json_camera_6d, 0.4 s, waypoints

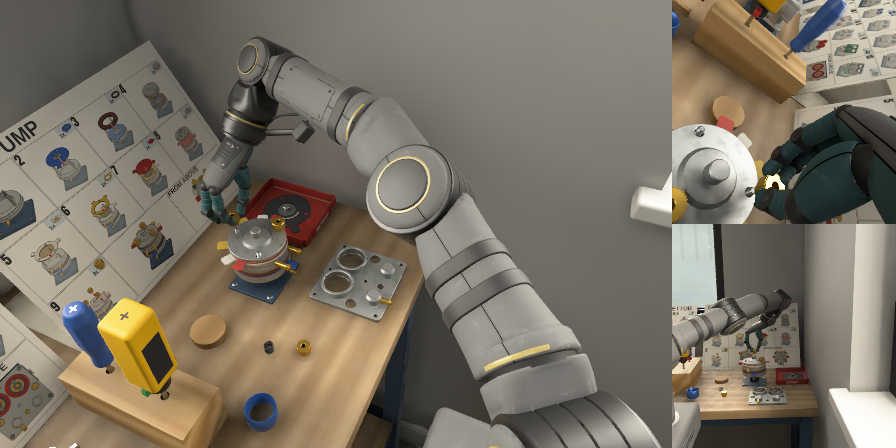R -151 -15 766, 3 72 70, -70 51 -49, 10, tips 13 27 104, 20 48 105, 6 52 106. Base. Camera 638, -3 -72 -69
{"arm": {"position": [-0.151, -0.015, 0.766], "rotation": [0.709, 0.474, -0.522, -0.705, 0.509, -0.494], "gripper": 0.010, "thumb": [0.013, 0.027, 0.104], "index": [0.020, 0.048, 0.105], "middle": [0.006, 0.052, 0.106]}, "base": [0.000, 0.000, 0.000]}

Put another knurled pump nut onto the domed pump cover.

{"arm": {"position": [-0.150, -0.004, 0.772], "rotation": [0.710, 0.475, -0.520, -0.704, 0.510, -0.494], "gripper": 0.000, "thumb": [0.013, 0.042, 0.099], "index": [0.019, 0.042, 0.103], "middle": [0.005, 0.041, 0.101]}, "base": [0.000, 0.000, 0.000]}
